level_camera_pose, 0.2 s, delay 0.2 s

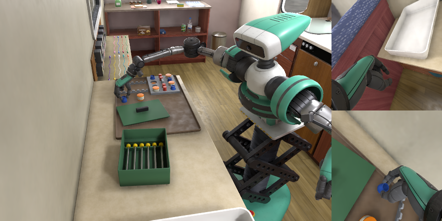R -245 742 1304, 0 100 0, -94 0 -34, 22, tips 15 26 125, 24 62 126, 7 64 126, -10 40 66, -21 39 59. L 425 574 476, 0 100 0, 52 0 86, 4, tips 15 -33 124, 16 -61 125, 6 -43 74, -10 -40 66, -21 -39 60. Base. Camera 779, 0 54 84, 100 0 0
R439685576500600500406500466022t500500500i500500500m500500500r500500500l500500500 L606644369500600500552500586004t500500500i500500500m500500500r500500500l500500500 B500500500

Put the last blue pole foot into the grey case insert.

R440680577500600500406500466005t501510498i499497498m500496499r500500497l500500497 Lt500499500
